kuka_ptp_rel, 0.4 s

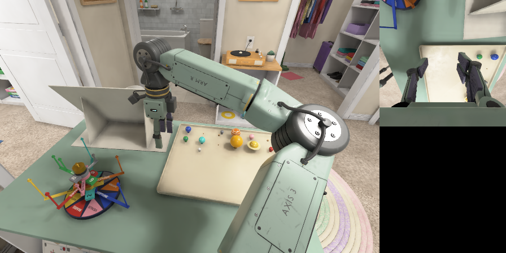R joints 50 106 -71 105 -69 103 -15, 673 48 170, 0 1 -100, 97 -25 0, 66. Torso joints 539. Base. Camera 243 -6 532, 79 -6 -61, -7 -100 0

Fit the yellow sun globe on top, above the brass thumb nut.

PTP_REL {A1 8.16, A2 -0.68, A3 -4.03, A4 -5.53, A5 -2.74, A6 -1.56, A7 -36.94}
